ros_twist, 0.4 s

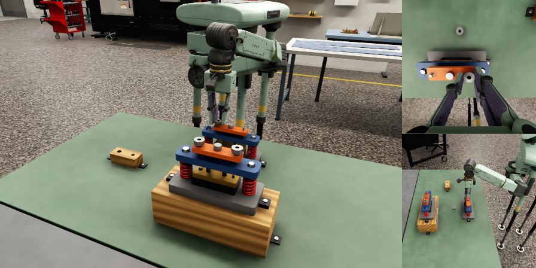R 569 338 137, 0 0 -100, 27 -96 0, 22. Base. Camera 1247 817 505, -69 -56 -46, -63 77 1

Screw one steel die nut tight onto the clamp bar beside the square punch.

twist: {linear: {x: 0.000, y: 0.000, z: 0.000}, angular: {x: 0.00, y: 0.00, z: -2.22}}
gripper: {position: 0.013}
cmd_vel: {linear: {x: 0.000, y: 0.000}, angular: {z: 0.000}}
